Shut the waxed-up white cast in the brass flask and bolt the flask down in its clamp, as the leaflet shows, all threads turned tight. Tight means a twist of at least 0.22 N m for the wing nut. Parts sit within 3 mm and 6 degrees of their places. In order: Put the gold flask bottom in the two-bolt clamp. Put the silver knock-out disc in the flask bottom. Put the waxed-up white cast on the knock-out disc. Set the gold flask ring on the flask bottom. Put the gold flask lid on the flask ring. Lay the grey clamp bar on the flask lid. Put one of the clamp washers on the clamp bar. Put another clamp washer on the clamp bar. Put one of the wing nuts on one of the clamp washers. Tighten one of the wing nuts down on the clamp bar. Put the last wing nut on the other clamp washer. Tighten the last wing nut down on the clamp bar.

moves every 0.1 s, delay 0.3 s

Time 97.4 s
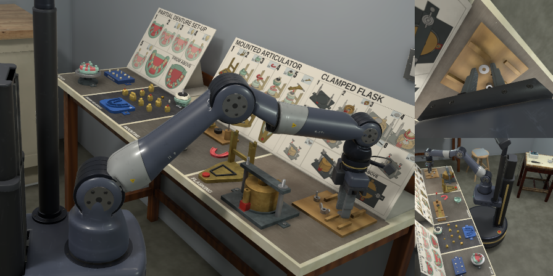C524 R605674535499600500507500400031e524599523

hold
hold
hold
R499498499
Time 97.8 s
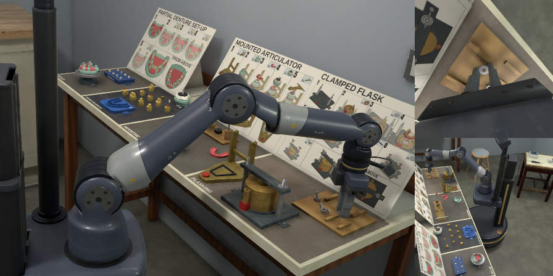C524 R605675535499600500507500400022e524599523

R499496499
R499493499
R499491500
R499491500
R499491500
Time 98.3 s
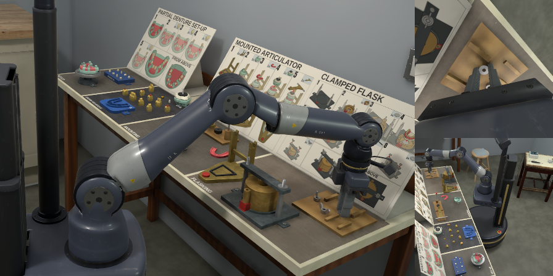C524 R605674535498600500507500400021e524599523

R499492499
R499492499
R500492500
R500493500
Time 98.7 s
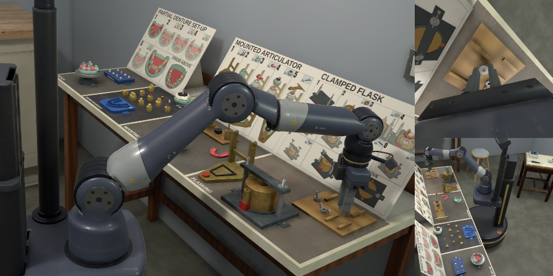C524 R605670535498600500507500400021e523598523

R499496500
hold
hold
hold
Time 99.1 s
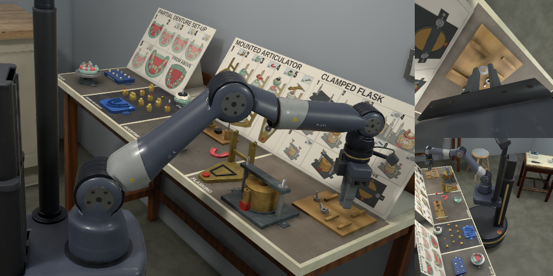C524 R605668535498600500507500400021e523598523

R496493500
R491486501
R480480505
R469479509
R459478511
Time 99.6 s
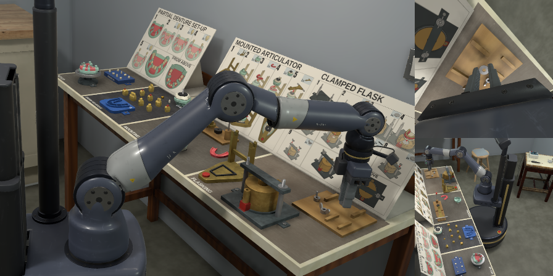C524 R604667535498600500507500400021e522597523

R454480512
R452482513
R452483513
R452484513
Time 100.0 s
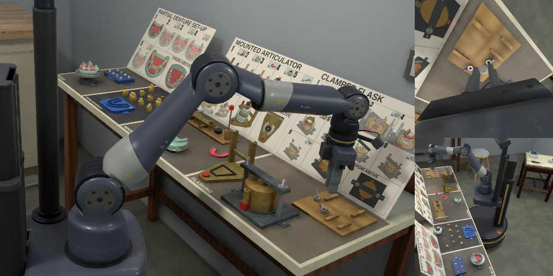C524 R592658538499600500507500400021e511586523

R452484513
R452485514
R452486514
R454489512
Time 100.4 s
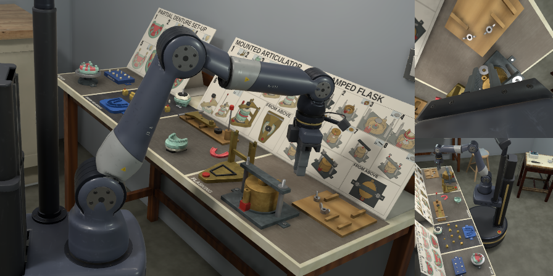C524 R571651543499600500507500400021e492574523

R459493511
R472500508
R484505504
R493504501
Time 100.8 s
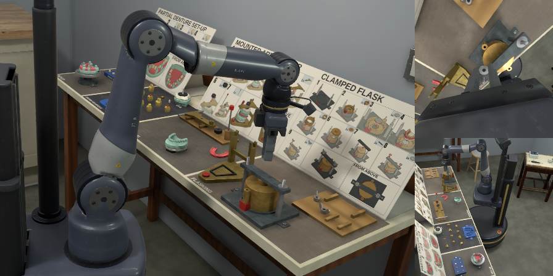C524 R550645548499600500507500400021e473568520

R498501500
hold
hold
R501500499
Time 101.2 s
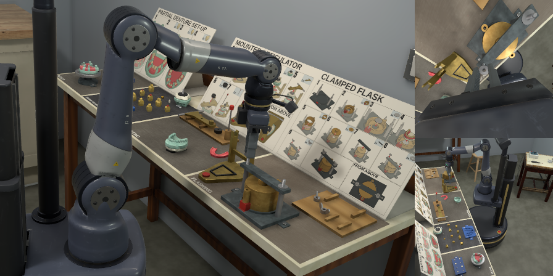C524 R542646550499600500507500400021e467567518

R501501499500501500500
R500503499
R500505499
R500506500
R500507500
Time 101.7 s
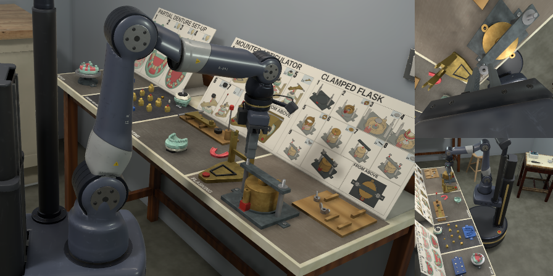C524 R542647550498600500506500400021e467567519

R500508499
R500507499
R499507499
R499506499
